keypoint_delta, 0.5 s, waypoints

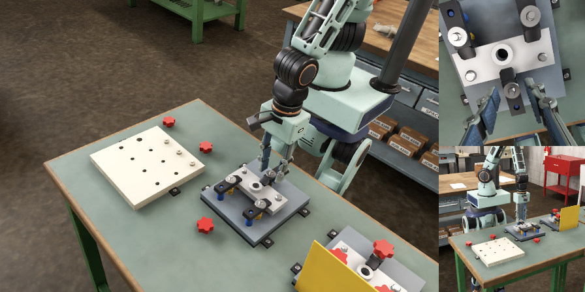R 172 595 624, 0 100 0, -67 0 74, 42. Base. Camera 1543, 4 65 76, 100 -7 0

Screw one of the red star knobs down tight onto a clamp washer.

R477462482519500499483501501 B500500500
